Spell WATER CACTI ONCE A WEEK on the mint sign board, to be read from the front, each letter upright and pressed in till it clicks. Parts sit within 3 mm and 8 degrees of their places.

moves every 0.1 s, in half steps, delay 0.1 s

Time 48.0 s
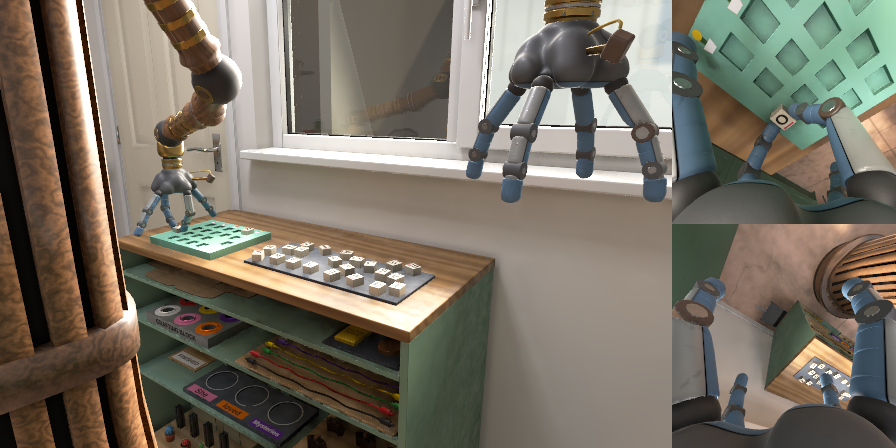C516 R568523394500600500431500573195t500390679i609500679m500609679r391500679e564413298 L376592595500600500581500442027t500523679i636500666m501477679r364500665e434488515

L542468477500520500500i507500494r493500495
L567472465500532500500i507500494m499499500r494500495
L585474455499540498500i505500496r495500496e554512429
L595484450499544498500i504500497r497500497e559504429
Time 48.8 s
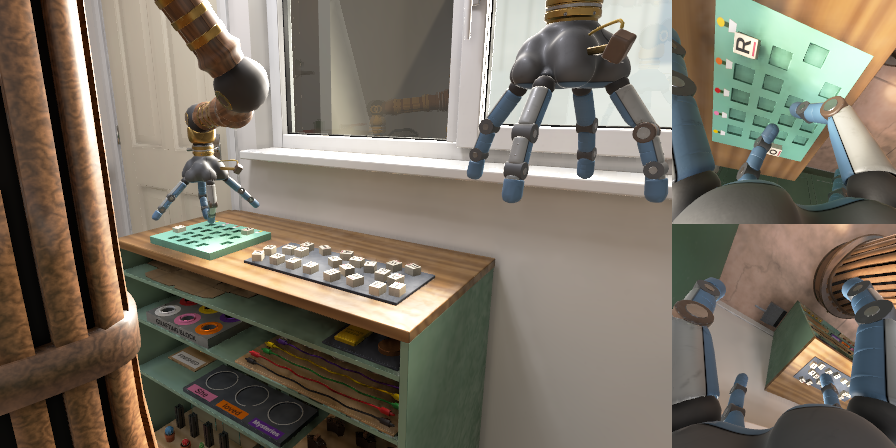C516 R569524394500600500431500573195t500390679i609500679m500609679r391500679e564413298 L407582579499600501543501410031t500525679i646500657m500475678r354500657e452492487

L607500445497550499500e517508415
L606500444497552499500e513504420
L608500443497552499500
L609498445499550498500
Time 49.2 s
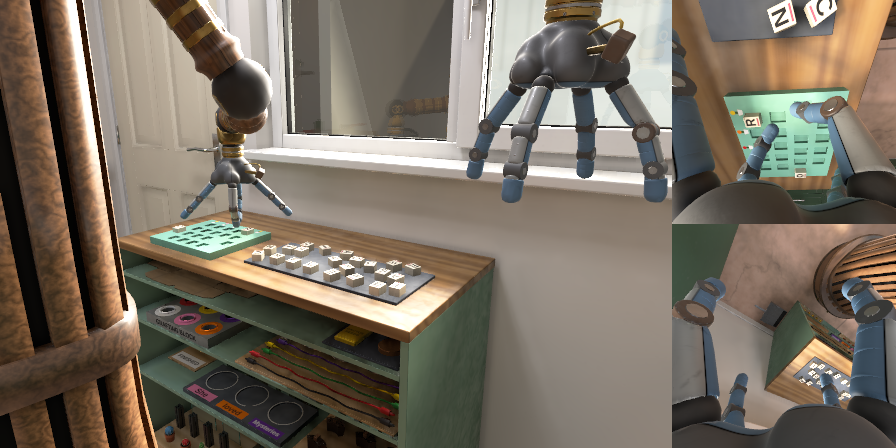C516 R568523394500600500431500573195t500390679i609500679m500609679r391500679e564413298 L431582566499600501504501400031t500525679i646500658m500475678r354500658e456494467

L607498445499550498500
L599506448497548499500
L587518454497542499500
L566524466499532498500e496502477
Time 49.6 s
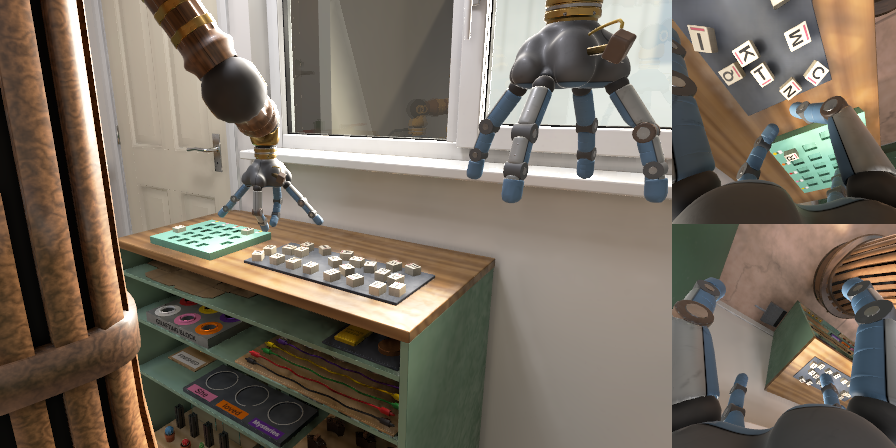C516 R569523394500600500431500573195t500390679i609500679m500609679r391500679e564413298 L455582554499600501466501406031t500525679i646500658m500475678r354500658e455495451

L545528478499522498500e499500489
L525524486499512498500
L506518494
L497510499
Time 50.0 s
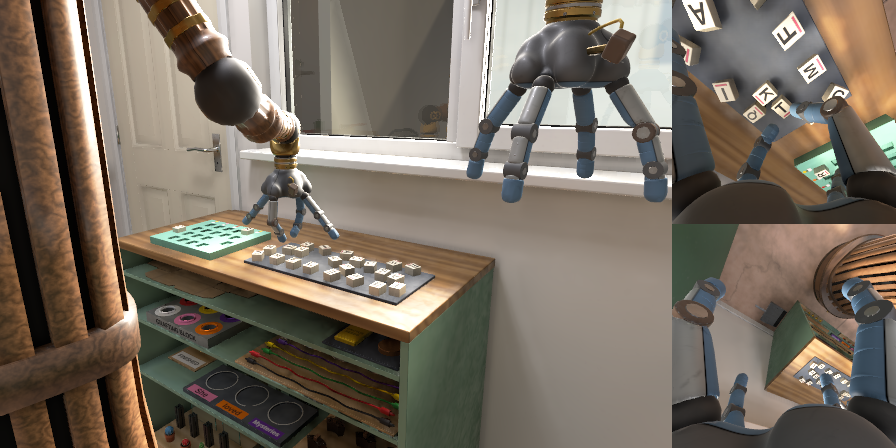C516 R569523394500600500431500573195t500390679i609500679m500609679r391500679e564413298 L466588548499600500449500414031t500525679i646500658m500475678r354500658e454496447

hold
hold
L500502500
L500518500
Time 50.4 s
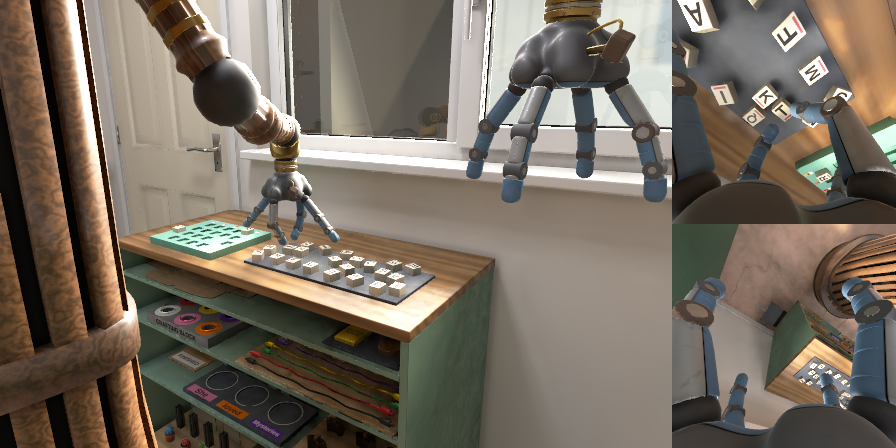C516 R568523394500600500431500573195t500390679i609500679m500609679r391500679e564413298 L466589548500600500449500414031t500525679i646500658m500475678r354500658e454496447

L497534499
L496530500
L496516500t500498500m500502500
Lt500496500m500504500
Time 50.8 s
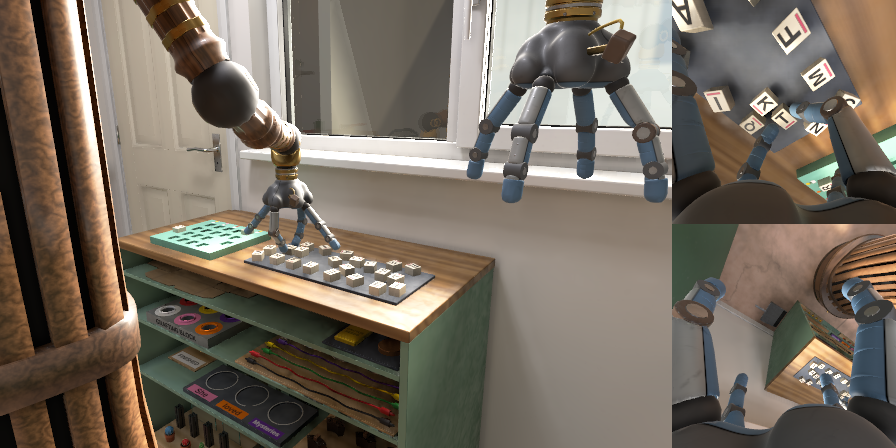C516 R569523394500600500431500573195t500390679i609500679m500609679r391500679e564413298 L467595548500600500449500414031t500525679i646500658m500475678r354500658e452497449

Lt500496500
Lt500496500m500504500
Lt500496500m500505500
Lt500498499i498500501m500503498r501500501
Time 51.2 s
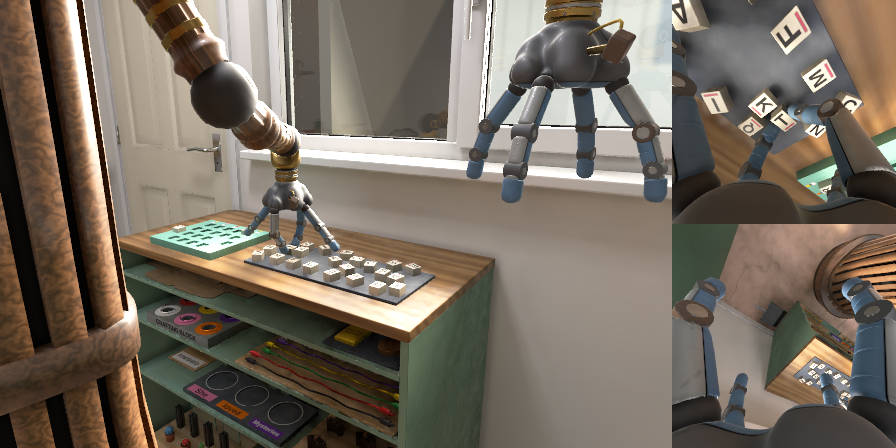C516 R568523394500600500431500573195t500390679i609500679m500609679r391500679e564413298 L467595548500600500449500414024t500522679i646500658m500478679r354500658e452497449

L498496501i496500503m500503498r503500502
L498478501i494500505r504500503
L495458503i495500504r504500503
L487460509500492500500i495500504m500502499r506500505
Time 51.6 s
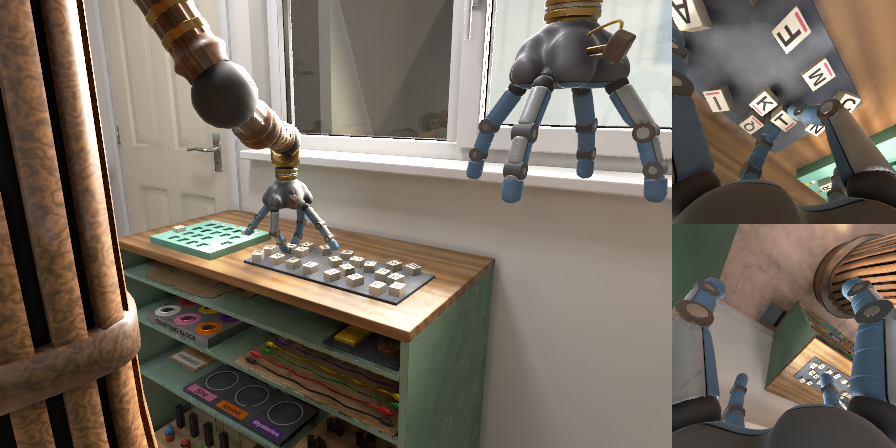C516 R568523394500600500431500573195t500390679i609500679m500609679r391500679e564413298 L467593548500600501449500414023t500521679i642500660m500479679r357500660e453497448

L475474521499482498500i496500504
L455484539497468499500
L438488557500452500500
L423490572500440500500i502500498m500503499r502500501
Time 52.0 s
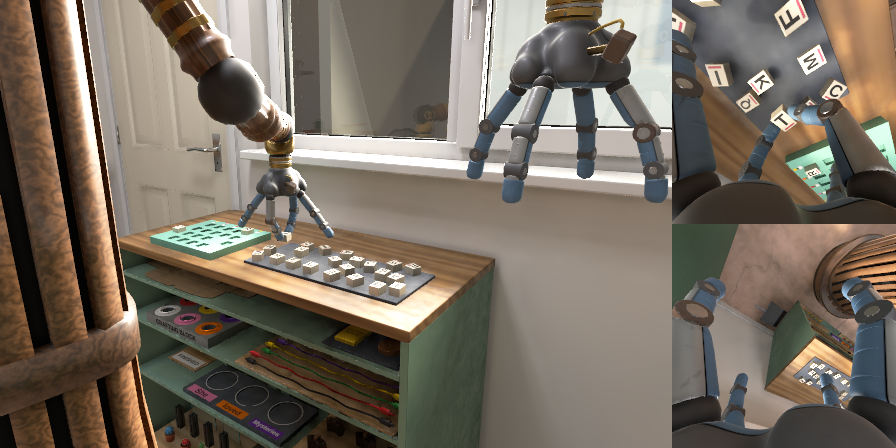C516 R569523394500600500431500573195t500390679i609500679m500609679r391500679e564413298 L461587553500600500462500407023t500521679i638500664m500478679r363500665e455495452

L414492580500436500500e501494584
L412494581500434500500e469514581
L412494581503434501500e448524575
L415494577503436501500e447518573
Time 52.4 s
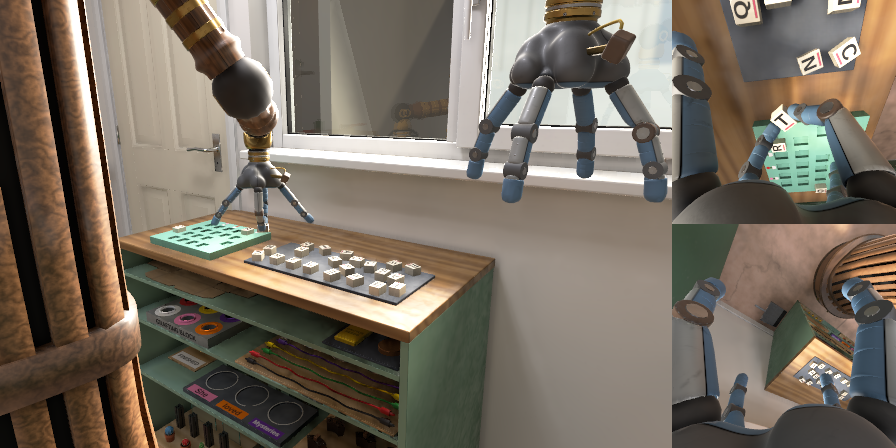C516 R569524394500600500431500573195t500390679i609500679m500609679r391500679e564413298 L444585571500600499510499401023t500521679i636500666m500478679r365500666e455495470

L419494572502438499500e471496580
L422496570502440499500e495476585
L427498570502442499500e499468590
L431504566503446501500e493468586
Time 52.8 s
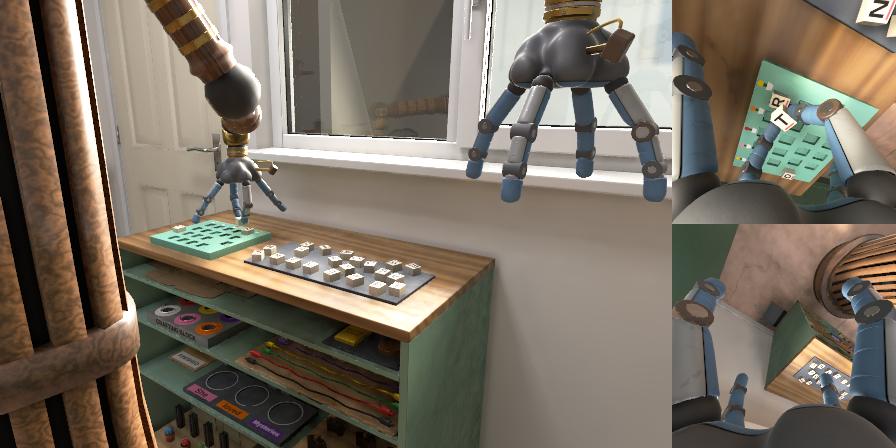C516 R568523394500600500431500573195t500390679i609500679m500609679r391500679e564413298 L425584587500600499556499417023t500521679i636500666m500478679r365500666e448494489

L447508550503460501500e488474566
L465512531503474501500e489484543
L481514515503488501500
L495512503
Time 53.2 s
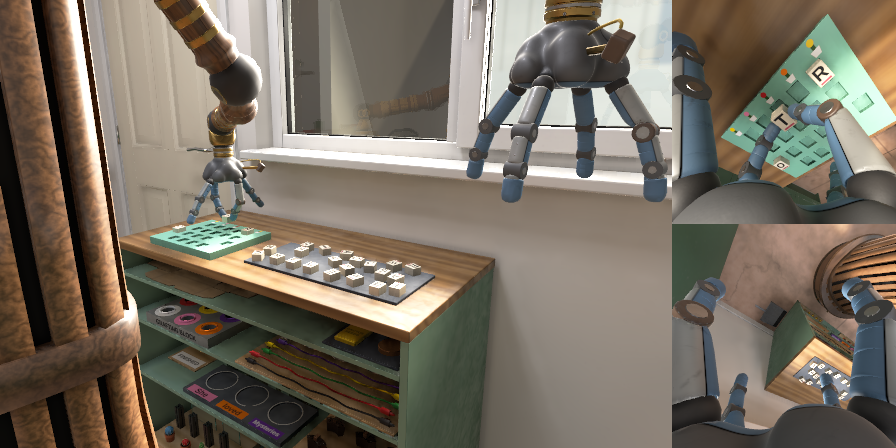C516 R568523394500600500431500573195t500390679i609500679m500609679r391500679e564413297 L413586599500600499580499440023t500521679i636500666m500478679r365500666e446488504

L502506499
hold
hold
L497500499
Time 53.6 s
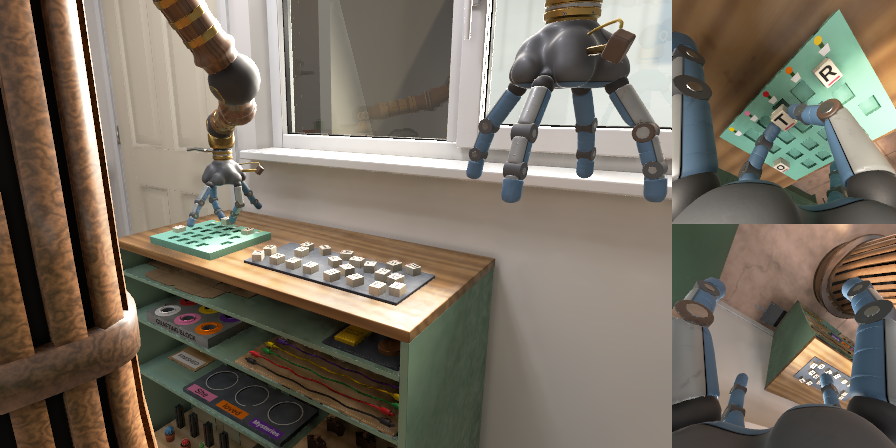C516 R568523394500600500431500573195t500390679i609500679m500609679r391500679e564413298 L413588599500600500580500441023t500521679i636500666m500478679r365500666e445488505

L497502499
L497512499500498500500
L497522499
L497522499
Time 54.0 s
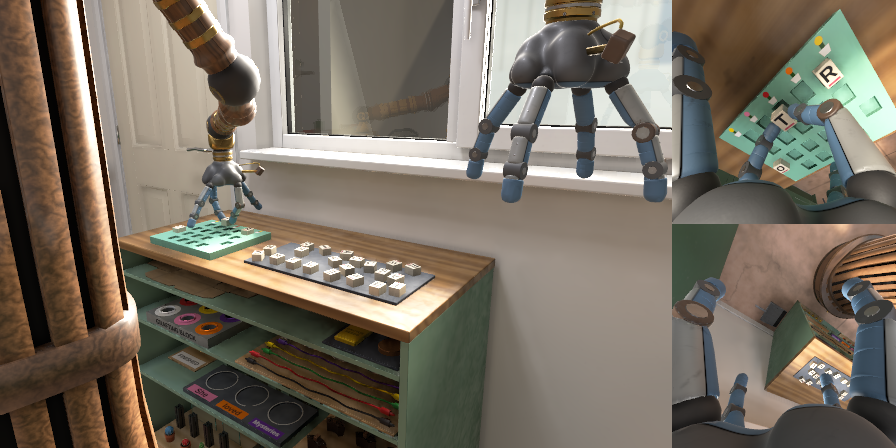C516 R568523394500600500431500573195t500390679i609500679m500609679r391500679e564413298 L413589599500600500581500441023t500521679i636500666m500478679r365500666e445489505

L498516501
L500508500
L499506498
hold
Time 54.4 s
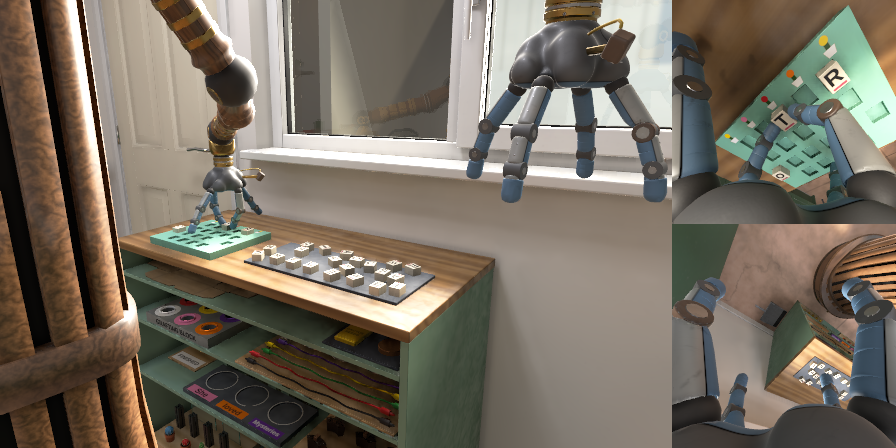C516 R568523394500600500431500573195t500390679i609500679m500609679r391500679e564413298 L413592599500600500581500441023t500521679i636500666m500478679r365500666e443489505

hold
hold
L497502499i502500498m500502499
Lt500501500i501500500m500501500
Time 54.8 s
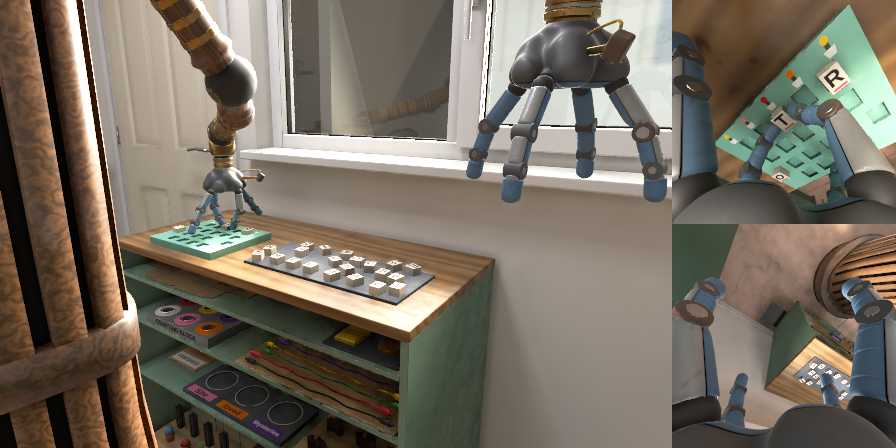C516 R568523394500600500431500573195t500390679i609500679m500609679r391500679e564413298 L413593599500600500581500441023t500521679i636500666m500478679r365500666e443489505

Lm500499500
Lt500502500i502500499m500498500
Lt500502500m500498500
L497498499m500498500
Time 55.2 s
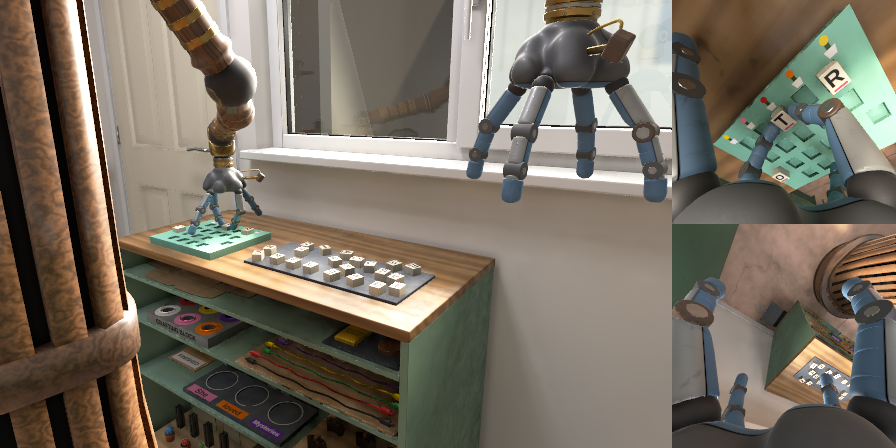C516 R568523394500600500431500573195t500390679i609500679m500609679r391500679e564413298 L413593599500600500581500441025t500522679i636500666m500478679r365500666e443489505

L497482499
L501466497t500502500i502500498m500497500r498500499
L518462488500498500500t500504500i507500494m500496500r494500496
L537468472500496500500i509500492m500496500r492500494
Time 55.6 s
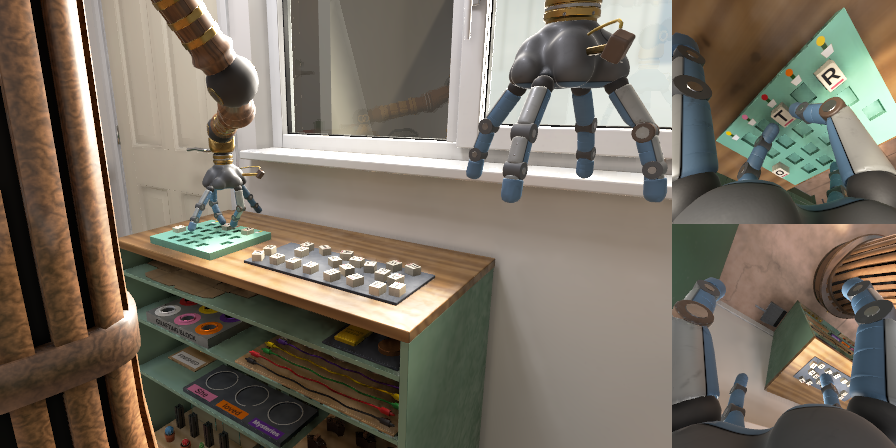C516 R568523394500600500431500573195t500390679i609500679m500609679r391500679e564413298 L414589599500600500581500441029t500524679i635500667m500476679r364500665e444489504

L561472457500494500500i510500492r493500494e545496450
L578476443499490498500t500501500i509500492e553494439
L590484436497490499500i509500492r497500497e551494431
L594492434498490501500i505500496e547494428
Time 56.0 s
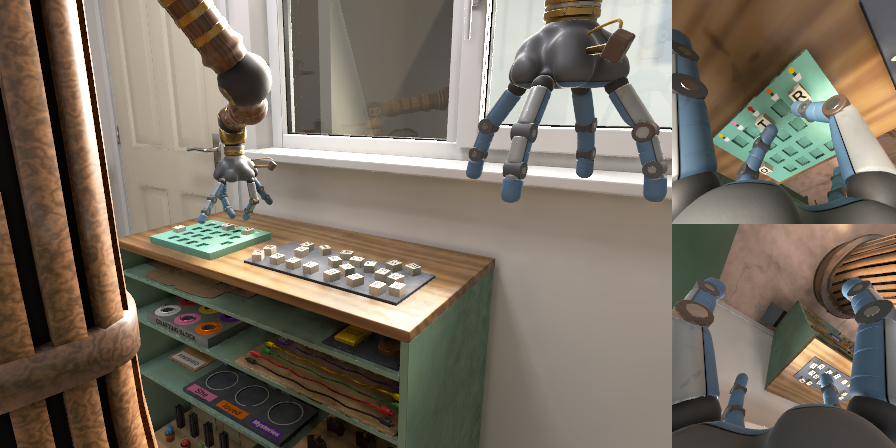C516 R568523394500600500431500573195t500390679i609500679m500609679r391500679e564413298 L427583590501600501584500446036t500528679i641500662m500472679r356500659e454489492

L596496433498490501500i505500496e545488429
L596498433497490499500
L596500433497490499500
L596500433497490499500
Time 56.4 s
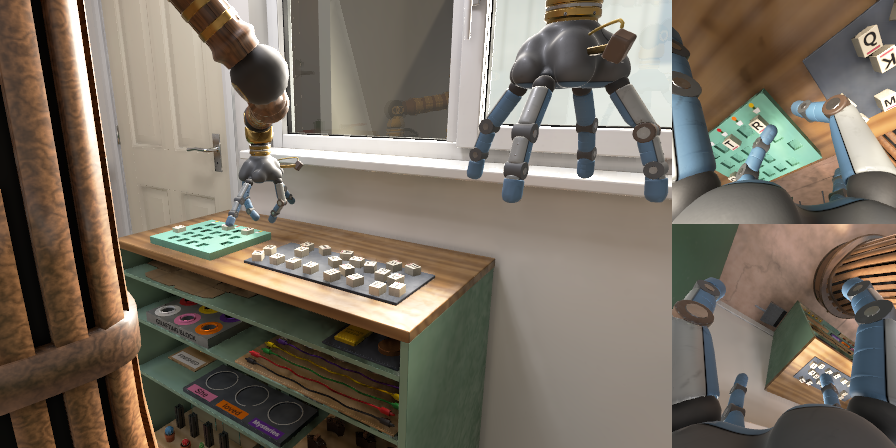C516 R569523394500600500431500573195t500390679i609500679m500609679r391500679e564413298 L448582575500600501588500452037t500528679i645500658m500472679r355500658e464487474

L597498432497490499500
L596496433500490500500i502500498
L593498433500490500500e534470445
L596498433497490499500
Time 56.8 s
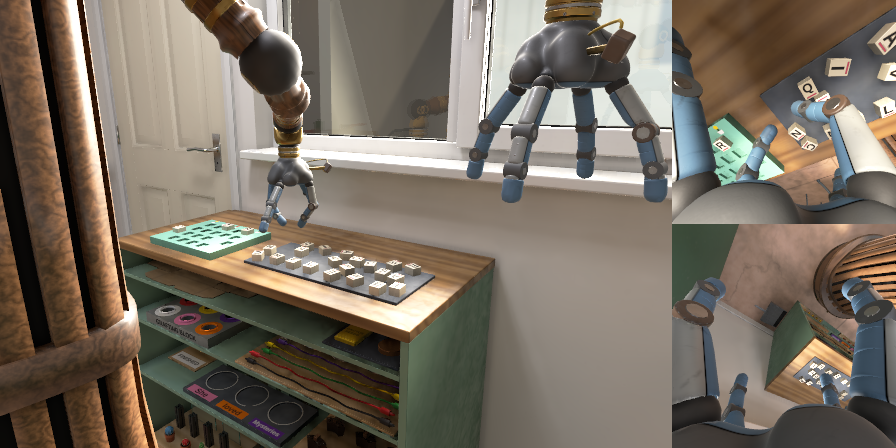C516 R569523394500600500431500573195t500390679i609500679m500609679r391500679e564413298 L470581560500600501591501460037t500528679i644500659m500472679r355500658e471483459

L596498433497490499500
L592502435500490500500
L583510440500492500500
L572518449499494498500
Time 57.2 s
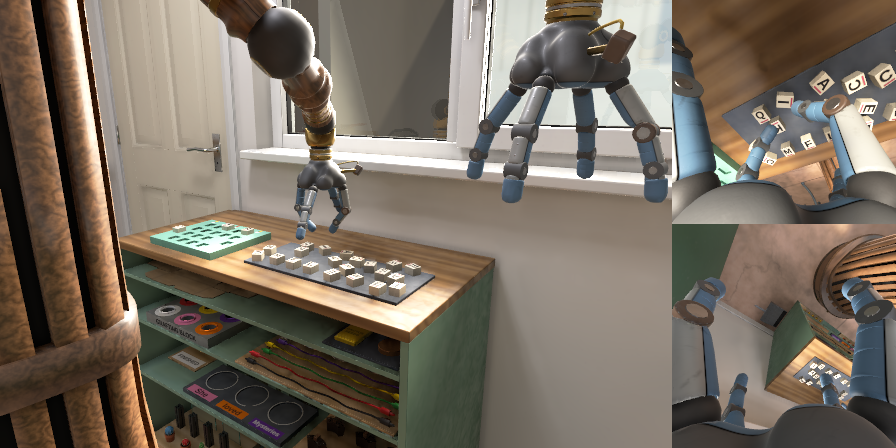C516 R569524394500600500431500573195t500390679i609500679m500609679r391500679e564413298 L492582545500600501595500467037t500528679i644500659m500472679r355500658e477476447

L552522462499494498500
L532524475
L513520491
L502514499
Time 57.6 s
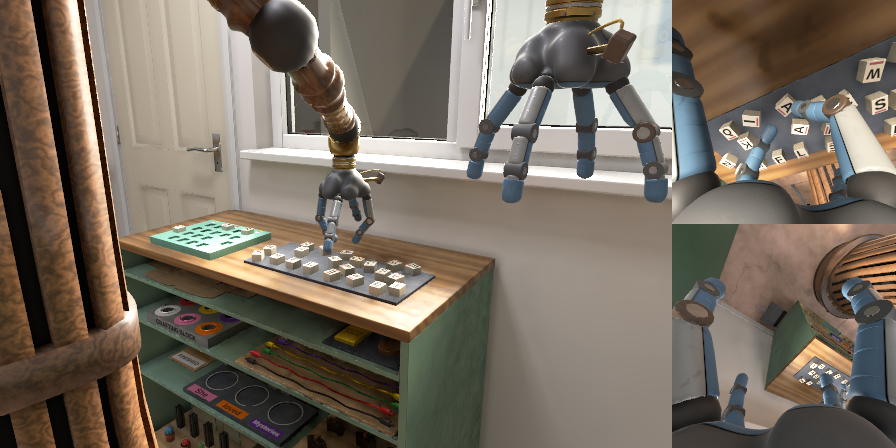C516 R569523394500600500431500573195t500390679i609500679m500609679r391500679e564413298 L505587536500600500596500471037t500528679i644500659m500472679r355500658e478475444

L496506500
hold
hold
hold
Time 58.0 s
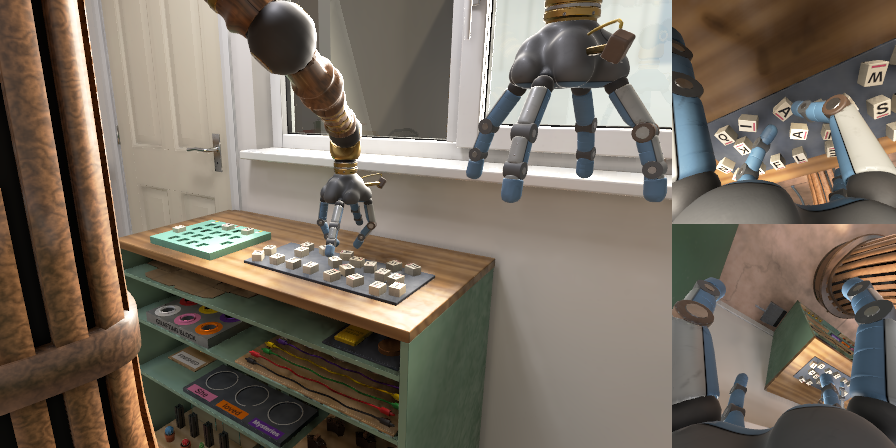C516 R568523394500600500431500573195t500390679i609500679m500609679r391500679e564413298 L505589536500600500596500471037t500528679i644500659m500472679r355500658e477476444

L498518501
L498536501
L496532500
L496516500t500497500i502500498m500503500
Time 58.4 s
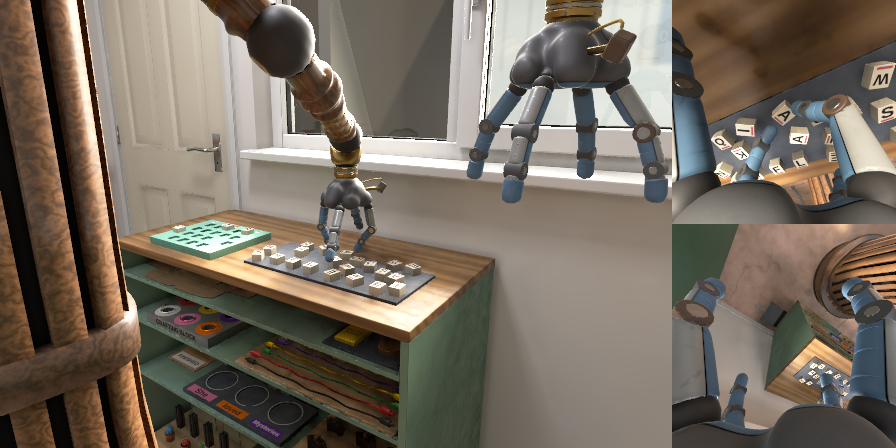C516 R569523394500600500431500573195t500390679i609500679m500609679r391500679e564413298 L505593536500600500596500471037t500528679i644500659m500472679r355500658e476477446

Lt500495500m500505500
Lm500505500
Lt500495500m500505500
Lt500499499m500503498
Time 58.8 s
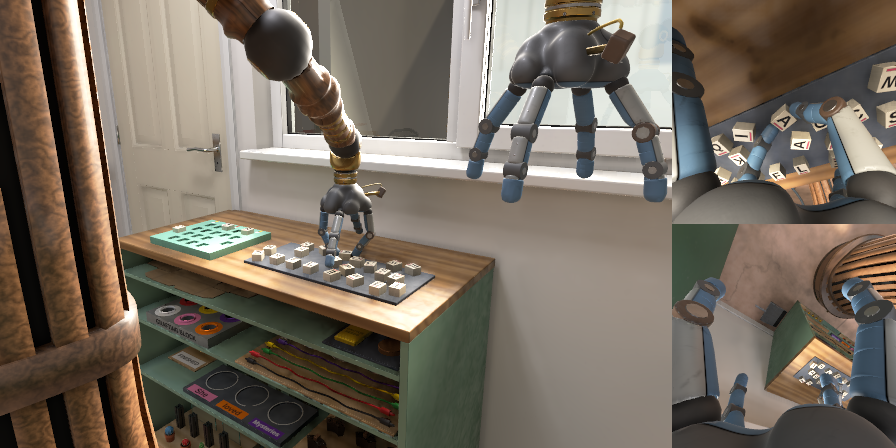C516 R568523394500600500431500573195t500390679i609500679m500609679r391500679e564413298 L505595536500600500596500471030t500524679i643500660m500475679r355500658e476478447

L498500501t500498499i500500499m500504498r504500503
L498496501i499500501r505500505
L497476499t500498499i499500501r505500504e513488495
L496458500r505500505
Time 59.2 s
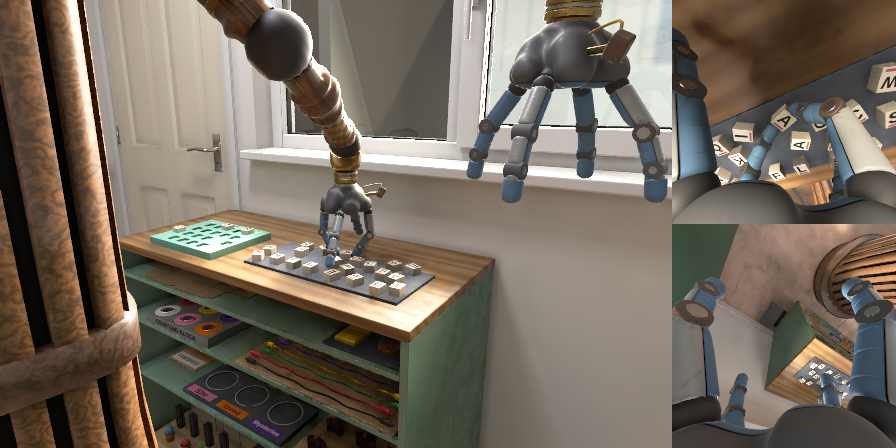C516 R569523394500600500431500573195t500390679i609500679m500609679r391500679e564413298 L505595536500600500596500471029t500524679i641500662m500476679r357500660e476478447

L488462507500496500500i500500499r504500503
L474478515500492500500i499500501r504500503
L451486532498484501500r501500501
L432488547498478501500i496500503r502500501
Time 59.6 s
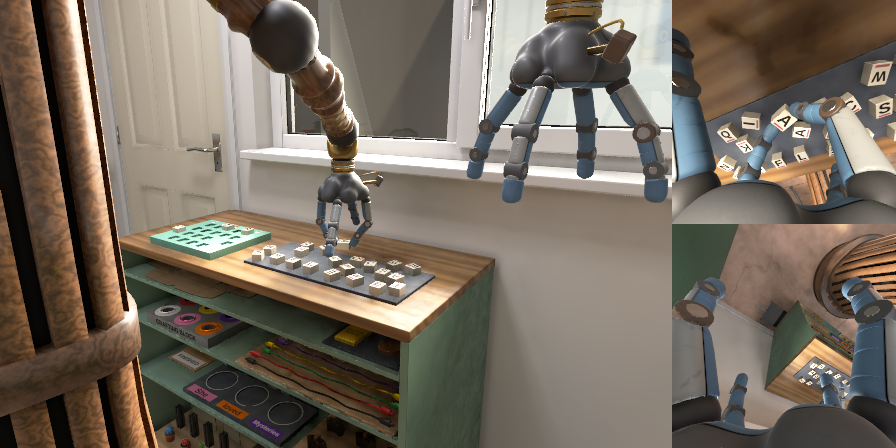C516 R569523394500600500431500573195t500390679i609500679m500609679r391500679e564413298 L503588537501600500597499474029t500524679i640500662m500476679r362500665e478475445

L414490559500472500500i499500501m500503499
L402492566500466500500r500500499
L396494569500464500500i499500500r501500500
L398494568500466500500i501500499e498500567
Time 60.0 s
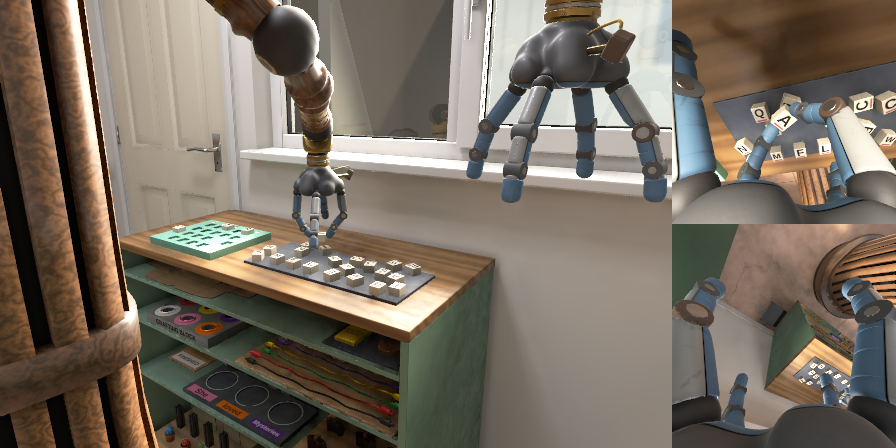C516 R568523394500600500431500573195t500390679i609500679m500609679r391500679e564413298 L485586550500600500600500496029t500524679i640500663m500476679r364500666e478476454

L398496568501466502500e495498574
L399496570501466502500i498500501
L399496570500466500500
L398496568502466499500
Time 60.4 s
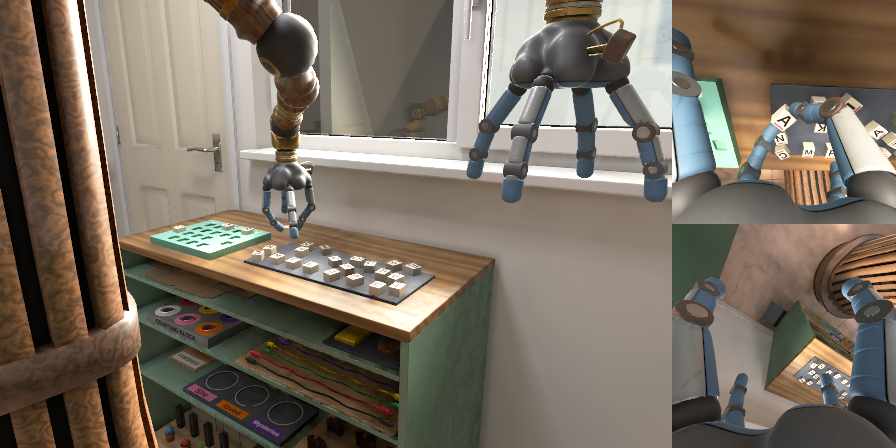C516 R569523394500600500431500573195t500390679i609500679m500609679r391500679e564413298 L463585565500600500597500522029t500524679i639500663m500476679r365500666e476476470

L398496568503466501500
L396496569501464502500
L397496570500464500500
L399496570502466499500e460490593
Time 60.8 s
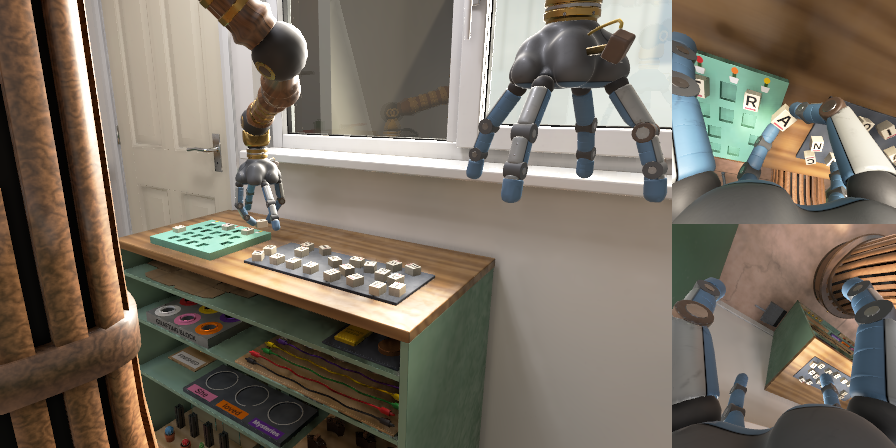C516 R568523394500600500431500573195t500390679i609500679m500609679r391500679e564413298 L440584581500600499588500548029t500524679i636500666m500476679r365500666e470476489

L398496568503466501500e455488591
L400498567503466501500e446490589
L408504560503470501500
L422506552503474501500
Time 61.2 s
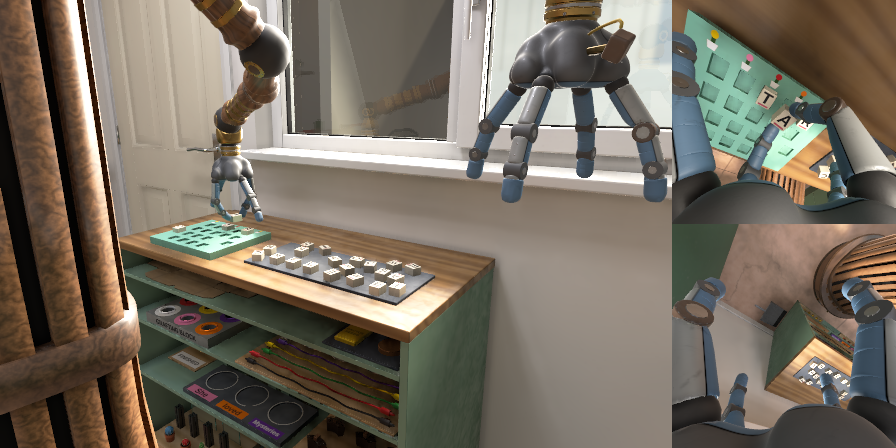C516 R568523394500600500431500573195t500390679i609500679m500609679r391500679e564413297 L418584596500600499572500570029t500524679i636500666m500476679r365500666e459474510

L443508538500482500500
L464510522500488500500
L482510510503494501500
L495510503
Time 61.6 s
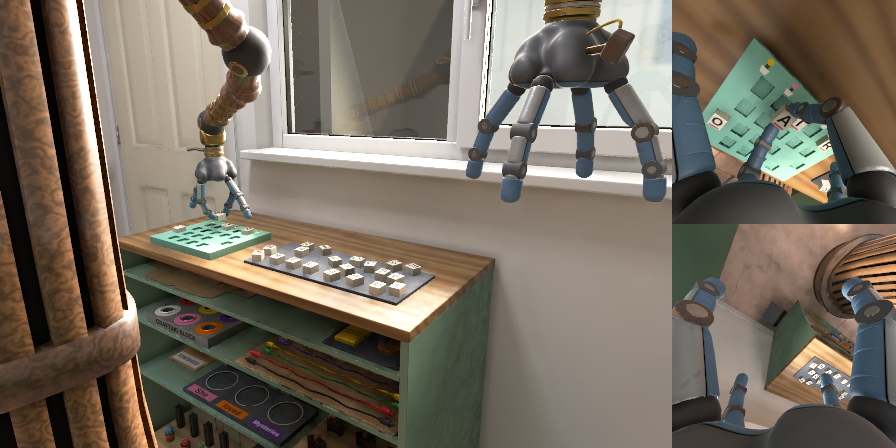C516 R568523394500600500431500573195t500390679i609500679m500609679r391500679e564413297 L405586605500600499560501580029t500524679i636500666m500476679r365500666e449473522

L499506498
hold
hold
hold
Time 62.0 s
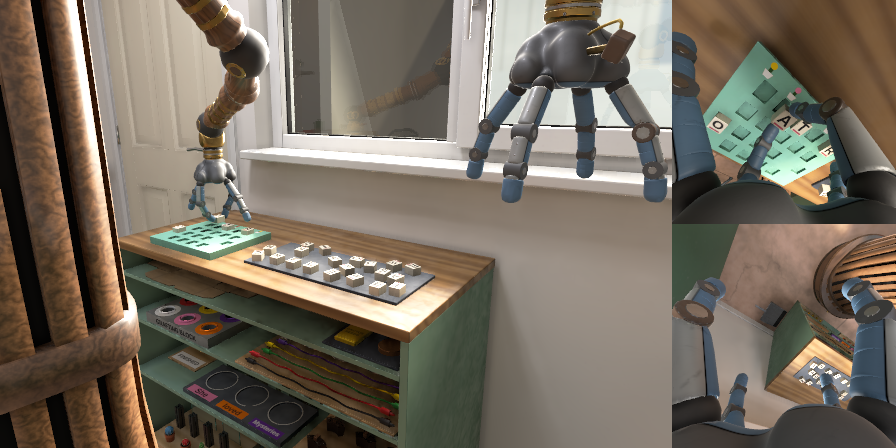C516 R568523394500600500431500573195t500390679i609500679m500609679r391500679e564413298 L404587606500600500559500580029t500524679i636500666m500476679r365500666e448474522

L498512501500498500500
L499522503
L498520501
L498512501
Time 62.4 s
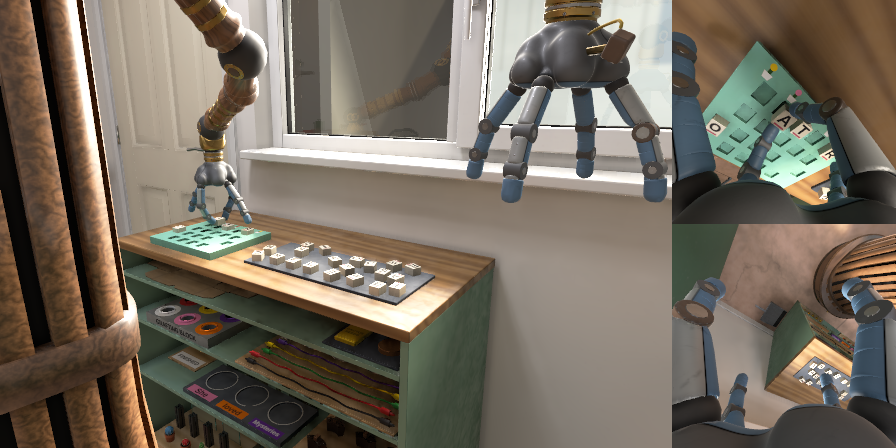C516 R568523394500600500431500573195t500390679i609500679m500609679r391500679e564413298 L404590606500600500559500581029t500524679i636500666m500476679r365500666e446475522

L498508501
L497506499
hold
hold
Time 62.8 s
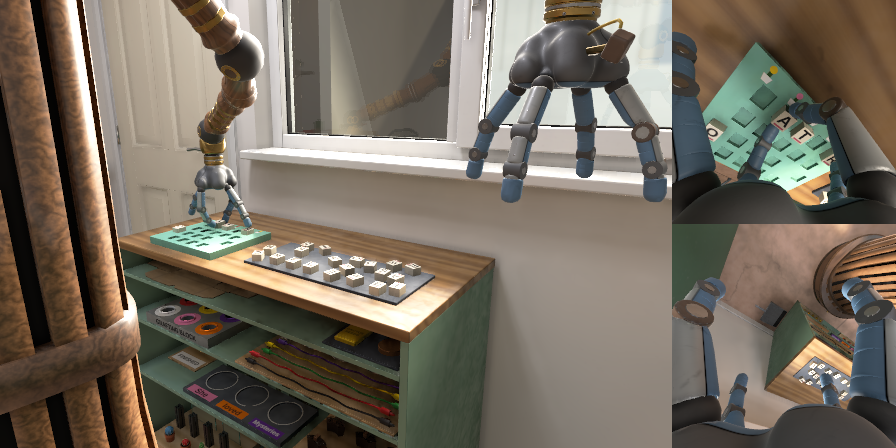C516 R568523394500600500431500573195t500390679i609500679m500609679r391500679e564413298 L404592606500600500559500581029t500524679i636500666m500475679r365500666e445475523

hold
L500502500t500499499m500502499
L500504500t500501500m500501500
Lm500499500
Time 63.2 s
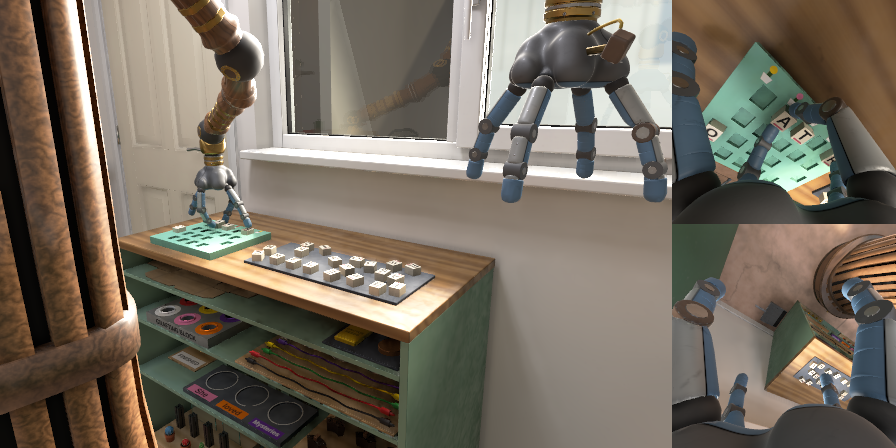C516 R568523394500600500431500573195t500390679i609500679m500609679r391500679e564413298 L404592606500600500559500581029t500524679i636500666m500475679r365500666e445475523

Lt500502501m500499500
Lt500503500m500498499
L497496499
L497480499
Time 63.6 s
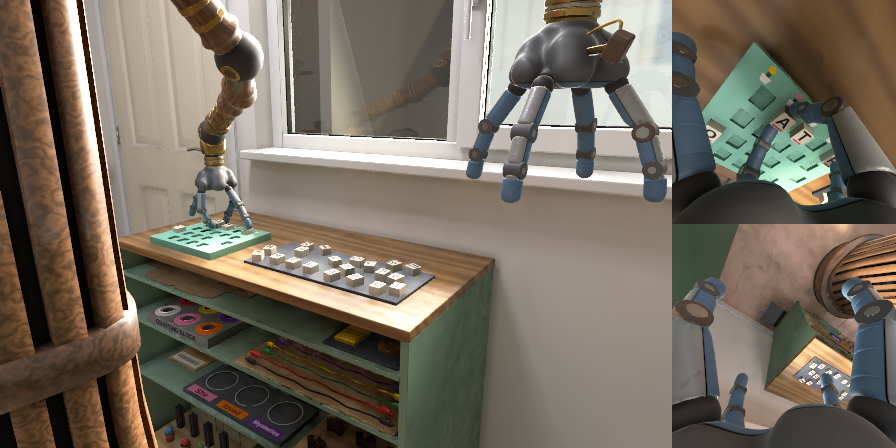C516 R568523394500600500431500573195t500390679i609500679m500609679r391500679e564413298 L404593606500600500559500581033t500525679i636500666m500473680r365500666e445475523

L499466498500502500500t500499500i510500492m500501499r489500492
L507466492500514500500t500497499i507500495m500504498r492500495
L515476485500530500500t500499500i509500493m500502500r491500493e524498482
L523482476499550498500t500499499i502500498m500502499r499500499e525506470
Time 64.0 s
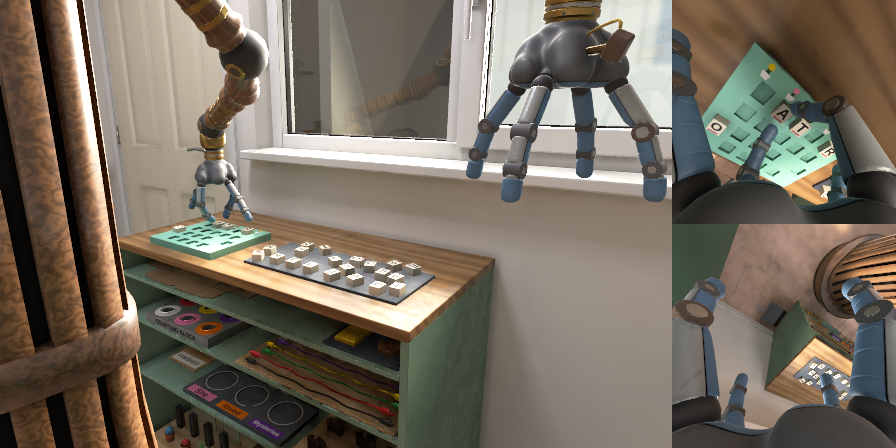C516 R568523394500600500431500573195t500390679i609500679m500609679r391500679e564413298 L405587606500600500562500578033t500526678i642500661m500473678r357500660e448474521

L531482469499566498500i497500502m500501500r501500501e526518456
L536484466500572500500t500500501i501500499m500501500r499500499e525524445
L539484463500576500500t500499500i499500501m500501500r502500502e518526442
L539486463498578501500i497500503e512528443
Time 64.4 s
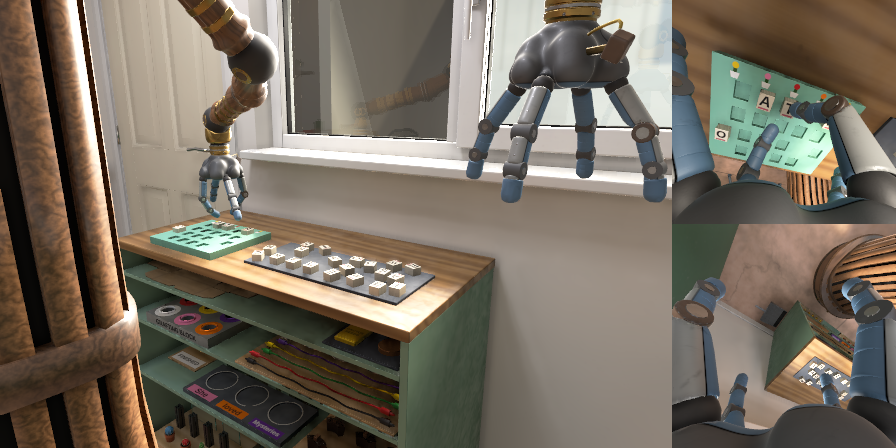C516 R568523394500600500431500573195t500390679i609500679m500609679r391500679e564413298 L412583599500600501591500541030t500525678i643500660m500475678r356500659e455478511

L537490464498578501500t500500501i502500498m500499501r497500497e506530444
L538496465499578498500t500501501m500499501
L538500465499578498500
L537502464499576498500r496500496
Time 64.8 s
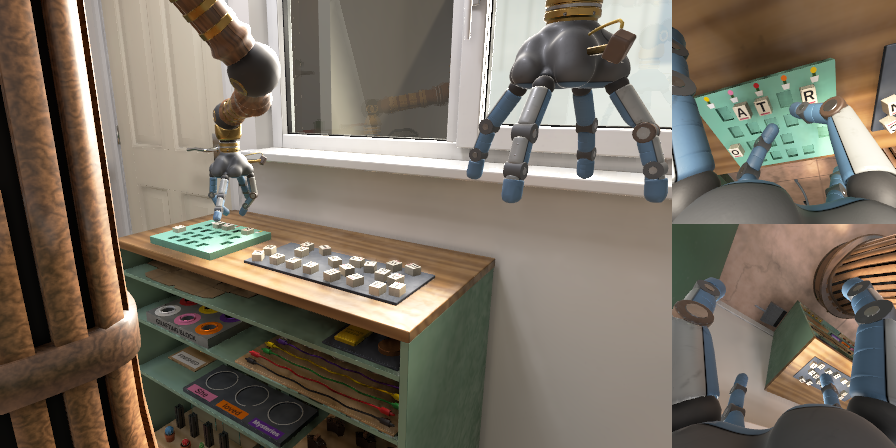C516 R569523394500600500431500573195t500390679i609500679m500609679r391500679e564413298 L422581591500600501598500481031t500525679i644500659m500475679r357500660e456485496

L537500464499576498500i501500500
L537500464497578499500e481530449
L538500465498578501500e478528453
L540500464499578498500
